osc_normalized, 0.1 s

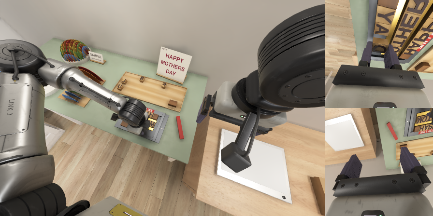R 360 -79 319, 0 0 -100, 0 100 0, 94. L 335 175 59, 0 0 -100, 100 1 0, 31. Camera 220 23 567, 44 17 -88, 36 -93 0

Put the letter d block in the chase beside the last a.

[0.000, 0.000, 0.000, 0.000, 0.000, 0.000, -1.00, 0.001, 0.004, -0.044, 0.000, 0.000, 0.000, 0.46]
